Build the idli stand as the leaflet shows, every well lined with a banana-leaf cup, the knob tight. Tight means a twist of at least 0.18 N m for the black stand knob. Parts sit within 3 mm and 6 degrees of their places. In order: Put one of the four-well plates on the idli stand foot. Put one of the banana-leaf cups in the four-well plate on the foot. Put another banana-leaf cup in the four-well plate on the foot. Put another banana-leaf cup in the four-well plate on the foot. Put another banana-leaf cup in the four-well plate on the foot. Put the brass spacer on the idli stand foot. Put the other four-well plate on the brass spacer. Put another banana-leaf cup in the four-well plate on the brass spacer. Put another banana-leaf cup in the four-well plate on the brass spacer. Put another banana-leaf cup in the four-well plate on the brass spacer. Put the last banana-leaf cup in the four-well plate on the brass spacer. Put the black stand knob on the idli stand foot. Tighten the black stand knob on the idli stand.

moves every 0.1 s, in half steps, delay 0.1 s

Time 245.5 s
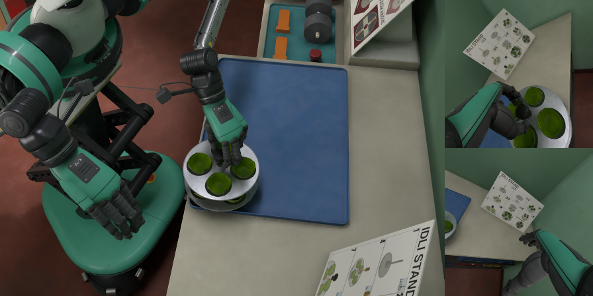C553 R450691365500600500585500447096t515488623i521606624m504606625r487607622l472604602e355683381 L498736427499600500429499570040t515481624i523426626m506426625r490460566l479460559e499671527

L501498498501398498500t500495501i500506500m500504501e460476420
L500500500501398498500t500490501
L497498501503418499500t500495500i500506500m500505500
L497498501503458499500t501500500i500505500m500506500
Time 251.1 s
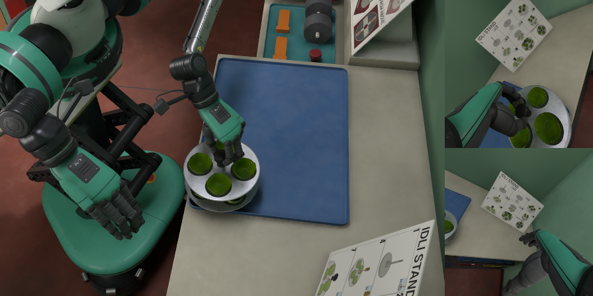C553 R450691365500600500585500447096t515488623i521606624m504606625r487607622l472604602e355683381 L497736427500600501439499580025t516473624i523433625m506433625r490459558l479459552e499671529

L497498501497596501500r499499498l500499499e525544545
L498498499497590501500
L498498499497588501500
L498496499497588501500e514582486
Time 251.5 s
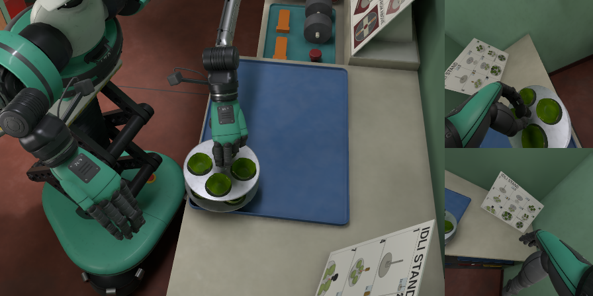C553 R450691365500600500585500447096t515488623i521606624m504606625r487607622l472604602e355683381 L497736427501600501504499600025t515473624i523432625m506433625r490458556l478458551e504682535

L498498499499590502500
L500496500499596502500
L500496500498600499500
L498496499498600499500t499485496r500499500e470516412
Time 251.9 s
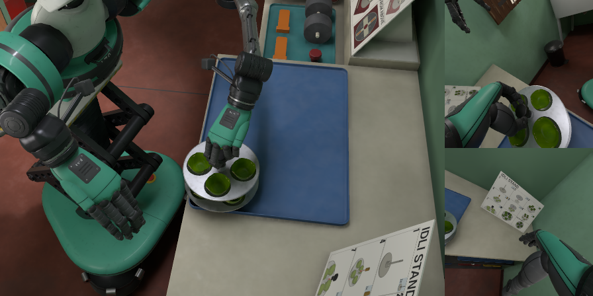C553 R450691365500600500585500447096t515488623i521606624m504606625r487607622l472604602e355683381 L498736427500600500567500574025t516473624i523432625m506433625r490458556l478458551e503696524

L498496499498600499500t499493498i500504499m500503499
L498498499500600500500t500501500i500499500m500499500r500501500e439484386
L498498499501576498500r500501500
L498496499501536498500t500501500i500498500m500498500
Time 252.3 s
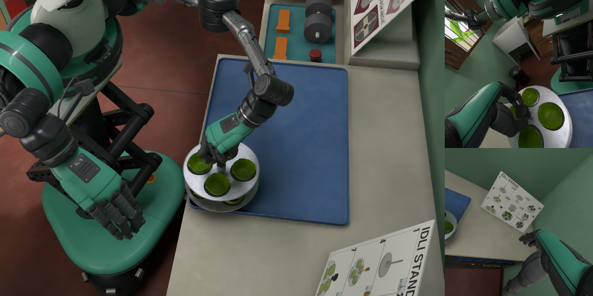C553 R450691365500600500585500447096t515488623i521606624m504606625r487607622l472604602e355683381 L497736427499600499598501520028t516475624i523432625m505432625r490458556l478458551e495695507

L499498502501484498500t500501500i500497500m500497500e514494519
L501500503503434497500t500502500i500496500m500496500
L503500503503408499500t500504500i500496500m500495500r500501502l500500502
L501500503500400500500t499504500r500501506l501502505
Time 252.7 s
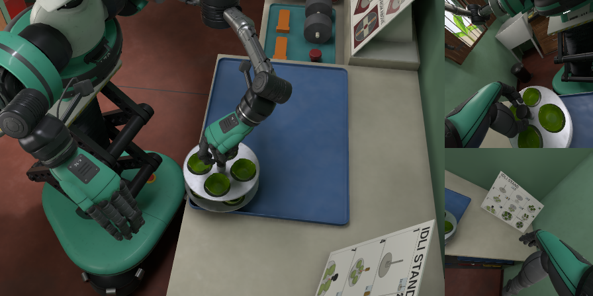C553 R450691365500600500585500447096t515488623i521606624m504606625r487607622l472604602e355683381 L497736427500600501587500549036t516478624i523427625m506428625r490459557l478458552e499694515

L499500502500398500500m501498500r500500505l500501503e535482599
L497500501500398500500r500500503l500502505
L497498501500402500500r500500502l500501504
L499500502498408499500r500500502l501501503e499436543
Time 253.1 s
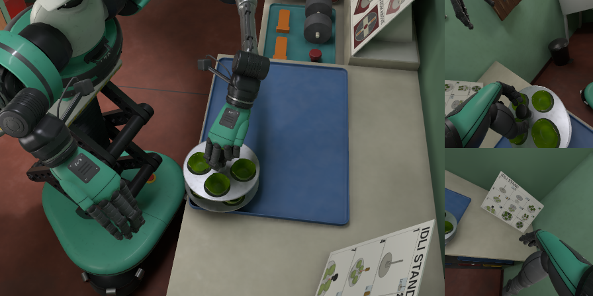C553 R450691365500600500585500447096t515488623i521606624m504606625r487607622l472604602e355683381 L497736427500600501539499592040t515481624i523426625m506426625r490459562l478460557e504691529

L500500500498410499500r500500502
L500500500500412500500r500500502l501500501
L500500500500412500500r500500502l500500501
L499500502501408498500
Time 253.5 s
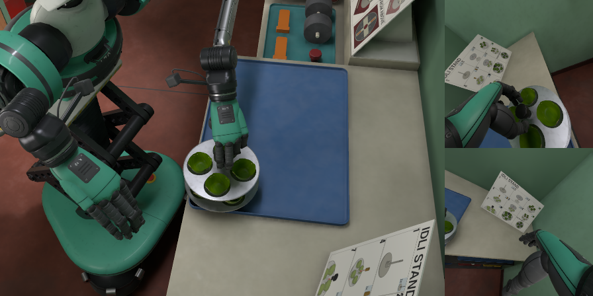C553 R450691365500600500585500447096t515488623i521606624m504606625r487607622l472604602e355683381 L497736427499600500473499596040t515481624i523426625m507426625r490460565l479461559e502677534

L500500500501402498500e467450445
L500500500501400498500
L500498500501400498500t500497500i500502500m500503500
L500498500503398499500t500495500i500505500m500505500e456490412
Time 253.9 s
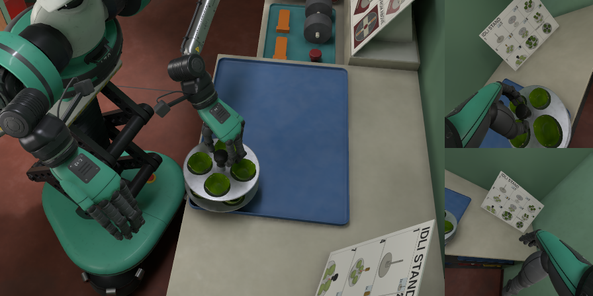C553 R450691365500600500585500447096t515488623i521606624m504606625r487607622l472604602e355683381 L497736427499600499416500554040t515481624i523426625m507426625r490460566l478461560e496667524

L500498500503406499500t500495500m500505500
L498498499503442497500t500496500i500505500m500505500
L497500501503478499500t500501500i500505500m500505500
L499500502t501499500i501500500m499500500
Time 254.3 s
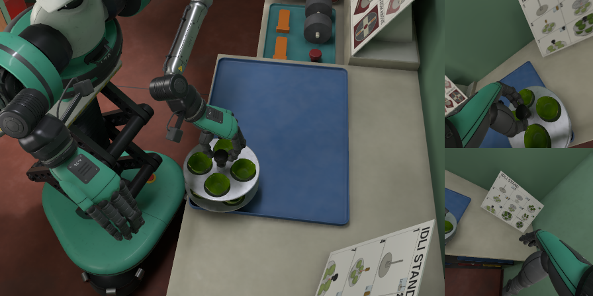C553 R450691365500600500585500447096t515488623i521606624m504606625r487607622l472604602e355683381 L497736427500600500400500502029t515477625i523433625m507433625r490460566l478461560e489666509

Lt501494499i500501500m500501499l501500499
L499500502500508500500t501487497i499504499m500504498r500500497l501500497
L500500500500542500500t501482495i499507498m500507497e515490532
L500500500500578500500t501484496r500500497l501500497
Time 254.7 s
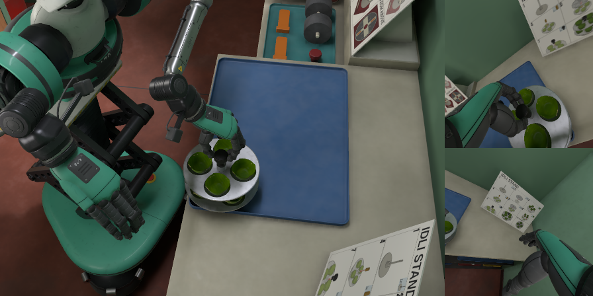C553 R450691365500600500585500447096t515488623i521606624m504606625r487607622l472604602e355683381 L497736427500600500401500515026t515474624i523433625m506434624r490460563l479461557e490666512

L502500501500596500500t501484496i499508498m500508498r500500497l501500497
L500500500499600502500e539514579
L500500500499600502500r500500497l500500498
L497500501499600502500r500499497l500500498
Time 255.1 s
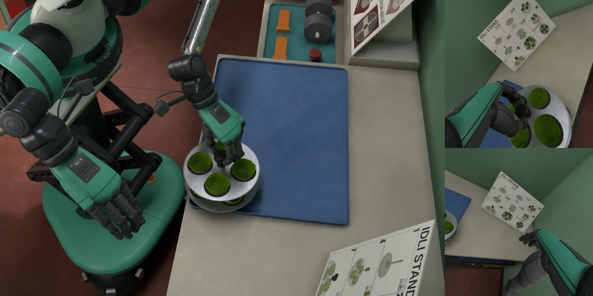C553 R450691365500600500585500447096t515488623i521606624m504606625r487607622l472604602e355683381 L497736427500600501437499577025t516474624i523433625m506434625r490460560l479461554e498669528

L497500501497596501500e528544546
L497498501497590501500r500499498l500499498
L498498499497588501500
L498498499499588502500e518590492
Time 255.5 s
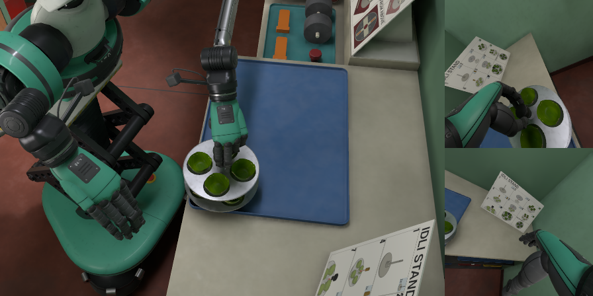C553 R450691365500600500585500447096t515488623i521606624m504606625r487607622l472604602e355683381 L497736427501600501492499600025t516474624i523433625m506434625r490459558l479460552e502676534

L500498500499590502500r499499499l500499499
L500498500499594502500
L500498500498598499500
L500498500498600499500e473520413
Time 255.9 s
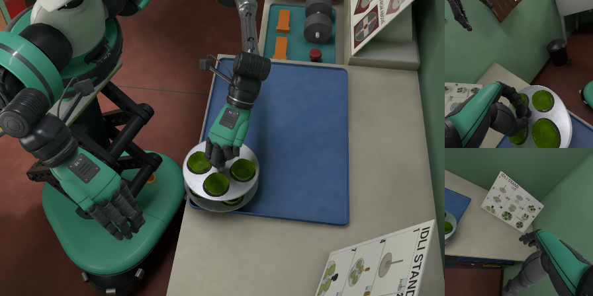C553 R450691365500600500585500447096t515488623i521606624m504606625r487607622l472604602e355683381 L497736427500600500564500576025t516474624i523433625m506434625r490458556l478459551e503695525

L500498500500600500500t500491498i500505499m500504499
L500498500500600500500t500499500i500501500m500501500e444490386
L498498499500582500500t500501500i500499500m500499500e441478402
L498498499501544498500t500502500i500498500m500498500
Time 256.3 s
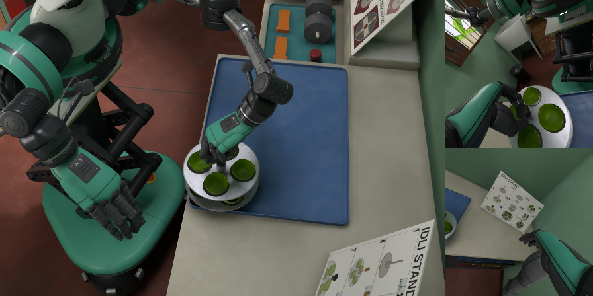C553 R450691365500600500585500447096t515488623i521606624m504606625r487607622l472604602e355683381 L497736427499600499597501523027t517475624i524432626m507434625r490458556l478459551e496695508

L499498502502496496500i500498500m500497500
L501498503503446497500t499502500i500497500m500497500
L501498503503412499500t499504500i500495500m500494500r500501502l500501502
L499498502500400500500r500501504l501502505
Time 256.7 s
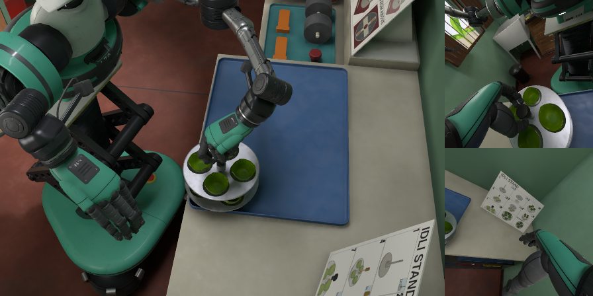C553 R450691365500600500585500447096t515488623i521606624m504606625r487607622l472604602e355683381 L497736427500600501589499546035t516478624i524428626m507429625r490458557l478459552e499694514

L499498502500398500500e537482604
L499498502500398500500t499501500r500501506
L497500501497400501500l500500502
L498500499497406501500r500500504l500500502e500438548
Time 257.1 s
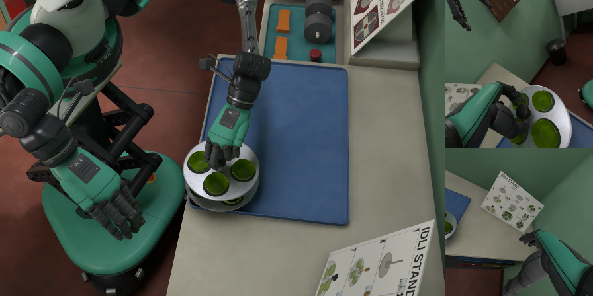C553 R450691365500600500585500447096t515488623i521606624m504606625r487607622l472604602e355683381 L497736427500600501542499591040t515481624i524426626m507426625r490460563l479461556e504690528

L500500500500412500500r500500502
L500500500501414498500l500500502
L499502502501412498500r500500501
L500500500500408500500e470436468
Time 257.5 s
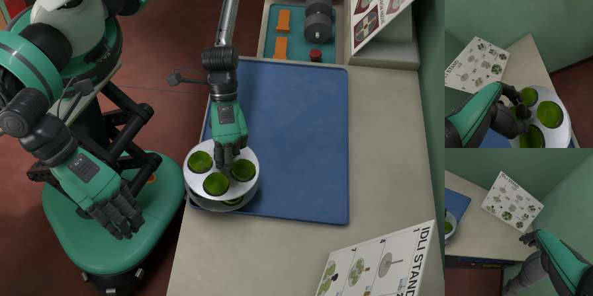C553 R450691365500600500585500447096t515488623i521606624m504606625r487607622l472604602e355683381 L497736427500600501476499597040t515481624i524426626m507426625r490460565l478461559e502676534

L500500500501402498500
L500500500502400496500
L500498500502400496500t500498500i500502500m500502500e460474425
L502498501501400498500t500495500i500506500m500505500
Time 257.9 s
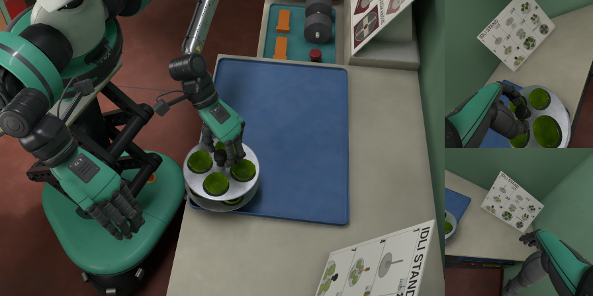C553 R450691365500600500585500447096t515488623i521606624m504606625r487607622l472604602e355683381 L497736427499600500413499549040t515481624i524426626m507426625r490460566l478461559e493664520

L500498500501402498500t500495500m500505500
L498500499503432499500t500495500i500506500m500505500
L498500499503472499500t500495500i500505500m500505500
Lt500500499i500501500m500501500
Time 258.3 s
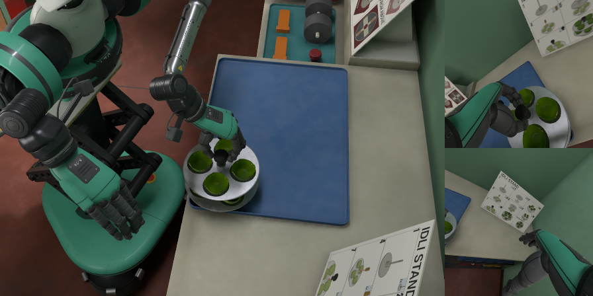C553 R450691365500600500585500447096t515488623i521606624m504606625r487607622l472604602e355683381 L497736427500600499400500503029t515476625i524433626m507432626r490460566l478461559e488665510

L501500503t501494499i499503499m500503499r500500499l501500500
Lt501487497i499505498m499505497r500500497l501499498
Lt501482496i499508498m499507497
L500500500500516500500r500500497l501500497
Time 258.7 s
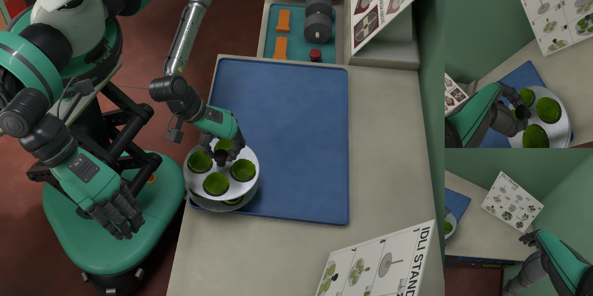C553 R450691365500600500585500447096t515488623i521606624m504606625r487607622l472604602e355683381 L497736427500600500400500502026t515475624i524434625m506433625r490460564l479460558e488665509

L502500501500554500500t501483496i499508498m500508498r500500497l501500498
L501500503500586500500l500500498
L501500503500598500500m500507498r500500497l500500498e542510580
L500500500500600500500t500484496l500500498
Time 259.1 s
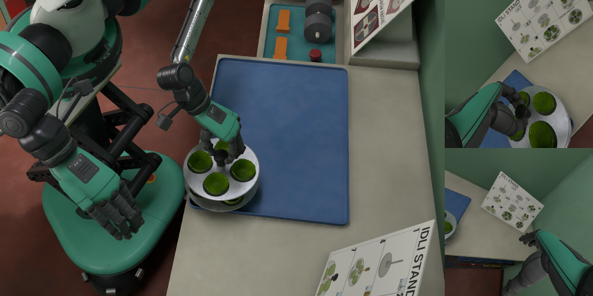C553 R450691365500600500585500447096t515488623i521606624m504606625r487607622l472604602e355683381 L497736427500600500411500546025t516474624i524434625m506434625r490460561l479460555e493666517

L500500500499600502500t500485496i499507498m500506498r500499497l500499498e534528568
L499500502499598502500t500486496l500499498
L499500502497594501500t499486496m500505498r500499498l500499498
L500498500497590501500t499487497r500499498
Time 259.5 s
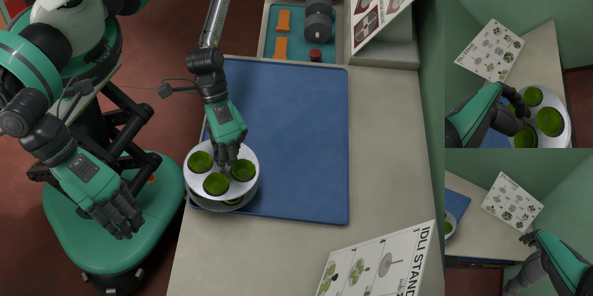C553 R450691365500600500585500447096t515488623i521606624m504606625r487607622l472604602e355683381 L497736427500600501464499593025t516474624i524434625m506434625r490459558l478459552e500671531

L501498498497588501500m500506498l500499499e522582509
L501498498497588501500r500499499e516600487
L500496500499592502500t499486496r500498499
L500496500499598502500
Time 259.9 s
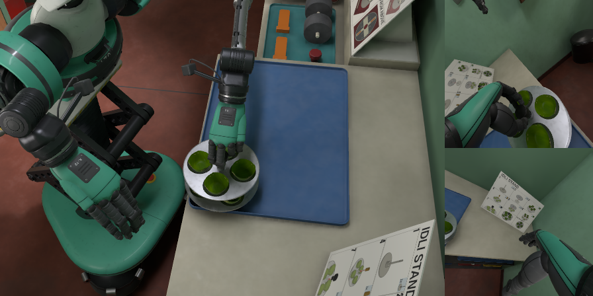C553 R450691365500600500585500447096t515488623i521606624m504606625r487607622l472604602e355683381 L497736427501600501537499593025t515474624i524434625m506434625r490458556l478458551e504692531

L501498498499600502500
L499496497499600502500t499488497i499506499m500505498
L499496497499602502500t500495499i500503499m500502499
L496498498499600502500t500501500i500500499m500499500e440478388
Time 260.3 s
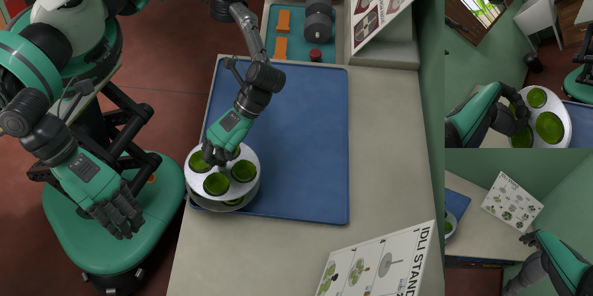C553 R450691365500600500585500447096t515488623i521606624m504606625r487607622l472604602e355683381 L498737427501600500586499551026t515474624i524434625m506434625r490457556l478458551e501697518

L496498498500572500500i500499500
L496496498500532500500t499501500i500498500m500498500
L497498501500480500500t499501500i500497500m500497500
L499498502502432501500t499503500i500496500m500496500
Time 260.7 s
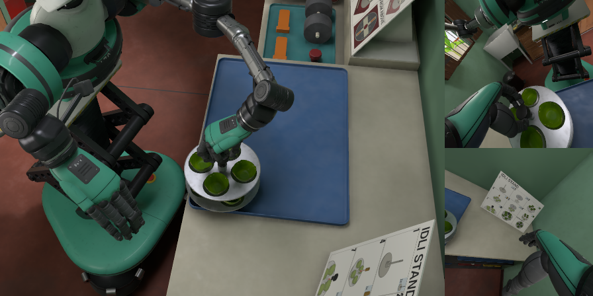C553 R450691365500600500585500447096t515488623i521606624m504606625r487607622l472604602e355683381 L497736427500600500599500514031t516478625i524432625m506432625r490457556l478458551e492694502

L501498503502406501500t499504499i500494500m500494500r500500503l501502502e556504606
L499498502500400500500t500503500r500502505l500501503
L497498501499400502500t500501500r500504505l500502505
L496498500499400502500r500502505l500500504e521466585
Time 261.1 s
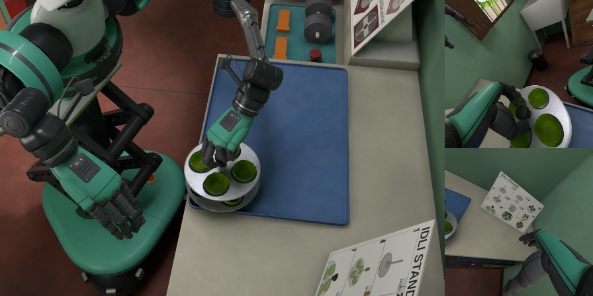C553 R450691365500600500585500447096t515488623i521606624m504606625r487607622l472604602e355683381 L498736427501600501568499573040t515482624i524426625m506426625r490458560l478460554e502695521

L497500501499402502500r500500504l500500502
L499500502498408499500r500499503l501500502
L499498502498412499500r500500502l500500502
L498498499500412500500r500500502l500500502e485432500
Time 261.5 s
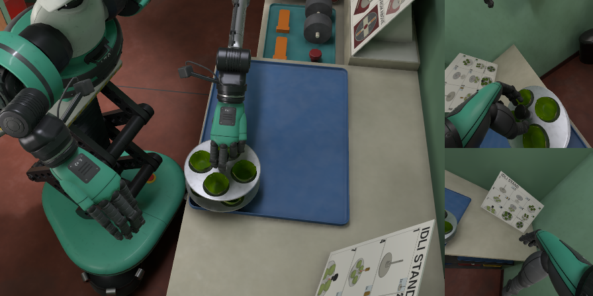C553 R450691365500600500585500447096t515488623i521606624m504606625r487607622l472604602e355683381 L497736427500600501504499600040t515481624i524426625m506425625r490459564l478460557e504686534

L498500499500412500500
L500500500500406500500r500500501l501501501
L500500500500402500500e471456445
L501500498501400498500
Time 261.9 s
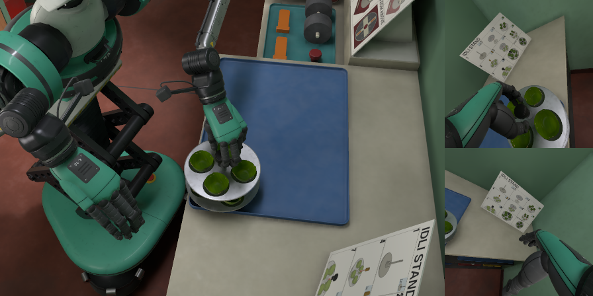C553 R450691365500600500585500447096t515488623i521606624m504606625r487607622l472604602e355683381 L497736427499600499433500574040t515481624i524426625m506425625r490459566l479461559e499671528

L501498498503398499500t500496500i500503500m500503500
L500500500503398499500t500495500i500504500m500505500e457488415
L499498502503408499500t500495500i500504500
L497498501503444499500t500496500i500504500m500505500
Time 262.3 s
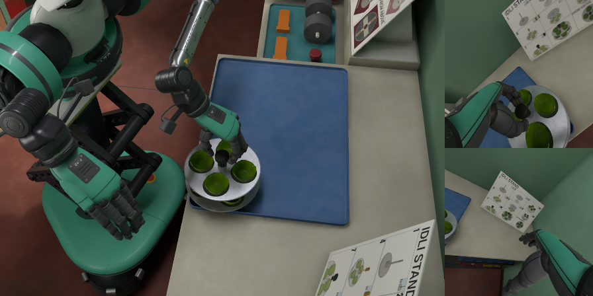C553 R450691365500600500585500447096t515488623i521606624m504606625r487607622l472604602e355683381 L498736427500600499401500511032t515477624i524430625m506430625r490459566l479461559e491668512

Lt500496500i500504500m500505500
Lt500496500i499504500m501500500
Lt500497499i499501500m500502499
L497500501500510500500t500490497i499504499m500505498r500500497l500500498
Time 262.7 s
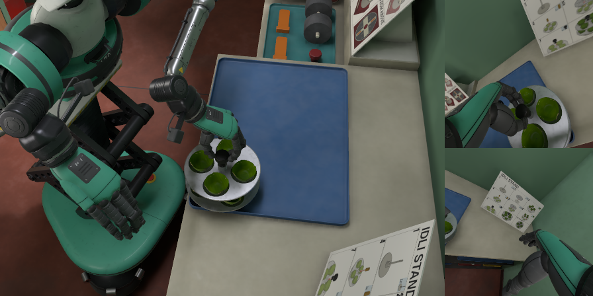C553 R450691365500600500585500447096t515488623i521606624m504606625r487607622l472604602e355683381 L497736427500600500400500502028t515474625i524432625m507431625r490459566l479461559e490669509

L500500500500546500500t501485496i499507498m499508497
L500500500500582500500t501487497r500500497l501500497e535500567
L499500502500596500500m500507498r499500497
L499500502499598502500t501487496l501499497e536516576
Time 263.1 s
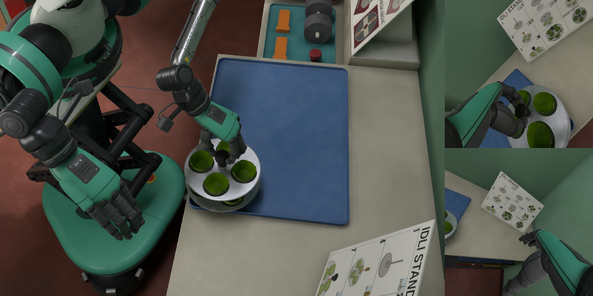C553 R450691365500600500585500447096t515488623i521606624m504606625r487607622l472604602e355683381 L497736427500600500410500543025t516472624i524432625m506432625r491460563l479461557e494669517

L498500499499600502500t500486496i499508498m500507498r500500497
L498500499499600502500l500500498e528534562
L497498501497594501500i499507498r500499497l500500498
L498498499497588501500
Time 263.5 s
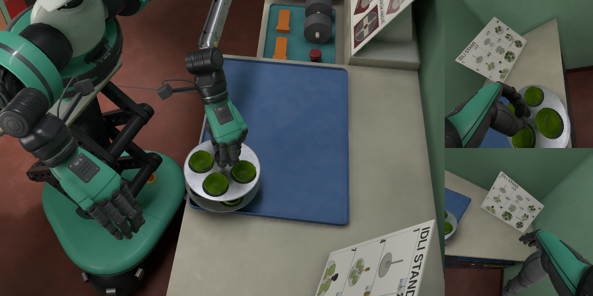C553 R450691365500600500585500447096t515488623i521606624m504606625r487607622l472604602e355683381 L497736427500600500470500595025t515472624i524432625m506432625r490459559l479460554e502676534

L498498499498586499500
L500496500498588499500r500499498l500499499e513578490
L500498500500592500500
L500498500500596500500
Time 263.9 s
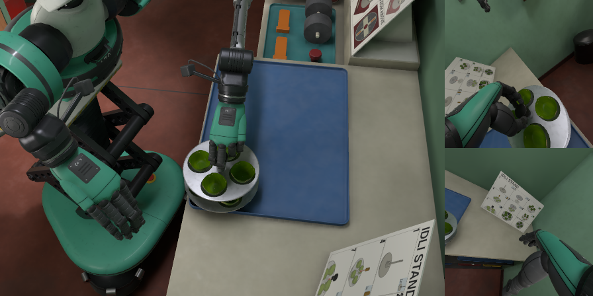C553 R450691365500600500585500447096t515488623i521606624m504606625r487607622l472604602e355683381 L497737427500600501535499594025t515472624i524432625m506432625r490458557l479459552e505691532

L500496500498598499500r499499499l500499499
L500496500498600499500e472516412
L500496500498602499500t500493498i500504499m500504498
L498498499500602500500t499500500i500501500m500501500r501501500l500501501e439484386
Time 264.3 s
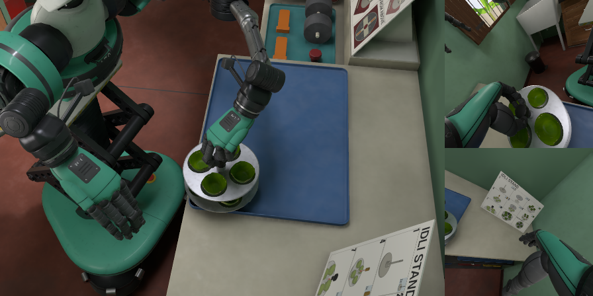C553 R450691365500600500585500447096t515488623i521606624m504606625r487607622l472604602e355683381 L498737427500600500584500554025t516472624i524432625m506432625r490457556l478458551e501697520

L498498499501578498500t500501500i500499500m500499500
L498496499501540498500t500501500i500498500m500498500
L499498502502490496500t499501500i500497500m500497500e509492515
L501500503503438497500t499501500i500496500m500496500
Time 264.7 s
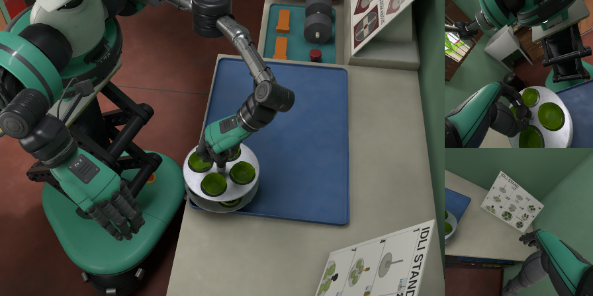C553 R450691365500600500585500447096t515488623i521606624m504606625r487607622l472604602e355683381 L497736426499600499599501517031t516477624i524430625m506430625r491458556l478459552e493694504

L503500503503408499500t499504500i500496500m500496500r500501502l501501502
L501500503500400500500r500501506l501501504
L499500502500398500500m501498500l500501503
L499500502500398500500l500500502e523464585
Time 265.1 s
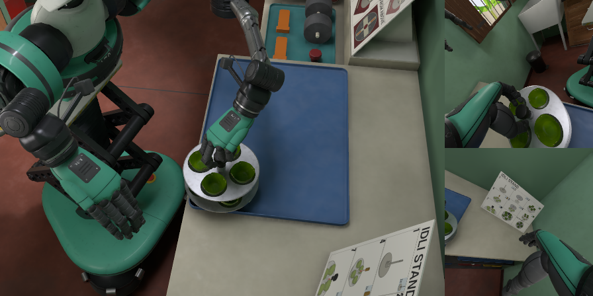C553 R450691365500600500585500447096t515488623i521606624m504606625r487607622l472604602e355683381 L497737427500600501571500571038t515480624i524426625m506427625r491460561l479461555e501695520

L499500502500402500500r499500502l500500502
L499500502498408499500r499500502
L499500502498410499500l500500502
L500500500501412498500r500500502
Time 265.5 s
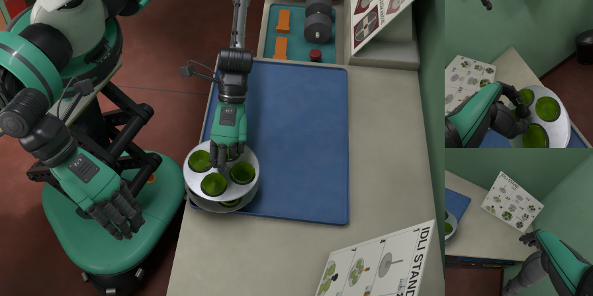C553 R450691365500600500585500447096t515488623i521606624m504606625r487607622l472604602e355683381 L497736427499600500499500600039t515480624i524426625m507426625r490460564l478461557e504682535

L500500500501412498500r500500502l501500502e480436481
L500500500501408498500
L500500500501404498500e470454446
L500500500501400498500
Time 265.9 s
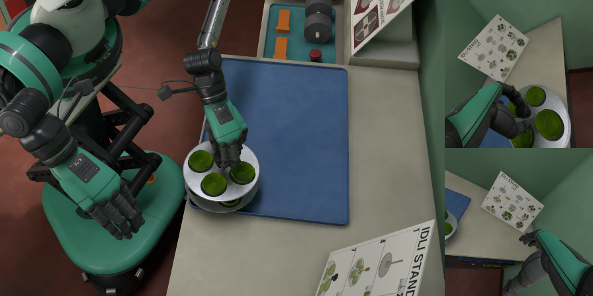C553 R450691365500600500585500447096t515488623i521606624m504606625r487607622l472604602e355683381 L497736427499600500436499577039t515480624i524426625m507426625r490460566l479461559e499670528

L502498501501398498500t500498500i500501500m500502500e460470425
L500498500501400498500t500495500i500507500m500505500
L500498500503404499500t500495500i500506500
L497500501503436499500t500495500m500505500
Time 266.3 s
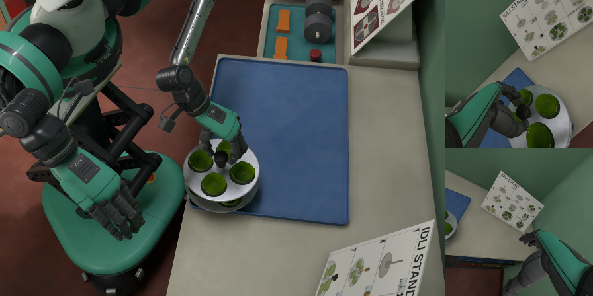C553 R450691365500600500585500447096t515488623i521606624m504606625r487607622l472604602e355683381 L497736427499600499402500522033t515477624i524430625m507429625r490460566l479461559e493667516

Lt500501500i500504500m500505500
Lt500498499i499500500m500501500
Lt501491498i499503499m500502499r500500498l500500499
Lt501484496i499506498m499505497r500500497l500500497
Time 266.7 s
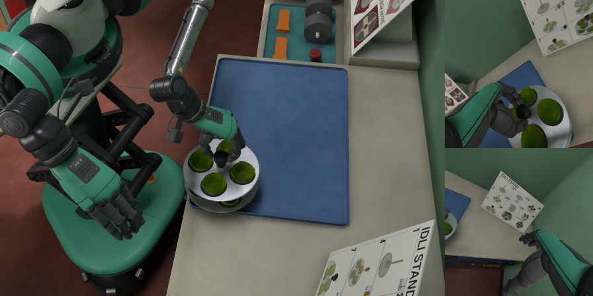C553 R450691365500600500585500447096t515488623i521606624m504606625r487607622l472604602e355683381 L497736427500600500400500503029t515476624i524432625m507433625r490460566l479461559e489668509

L500498500t501486497
L502498501500518500500t501486497i499508499r500500497l501500497e505494513
L502498501500556500500i499508498r500500497
L502500501500588500500t502485496i499509498m500505499l501499498e535496571
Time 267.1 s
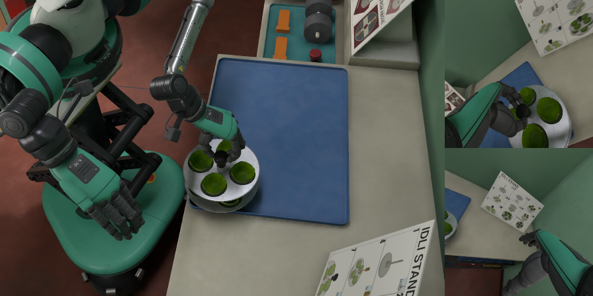C553 R450691365500600500585500447096t515488623i521606624m504606625r487607622l472604602e355683381 L497736427500600500401500514025t515474624i524433625m506434624r490460562l479461556e490667510

L500500500500600500500r500500497l500500498
L500500500499600502500t501485496l500500498
L498500499499600502500r500499497l500500498e535530573
L498498499497598501500
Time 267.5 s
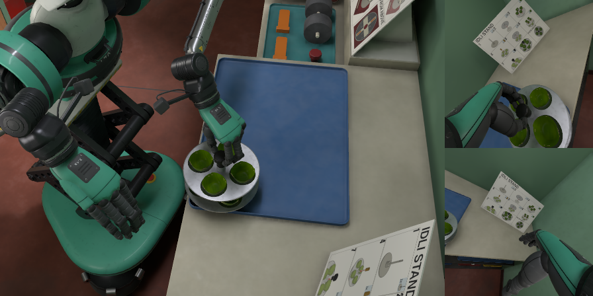C553 R450691365500600500585500447096t515488623i521606624m504606625r487607622l472604602e355683381 L497736427500600501442499582025t515473624i524433625m506434624r490460558l479460553e499671529

L496498500497594501500
L497498501497590501500r500499499l500499499
L498498499497588501500
L498498499499588502500e512582481
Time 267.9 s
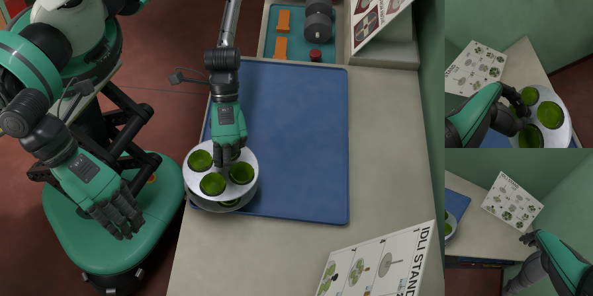C553 R450691365500600500585500447096t515488623i521606624m504606625r487607622l472604602e355683381 L497737427500600500507500600025t514473624i524433625m505434624r490458557l478459552e504683534

L498496499500592500500r499499499l500499499
L500496500500598500500
L500496500498600499500e480530424
L498496499498600499500t501486497
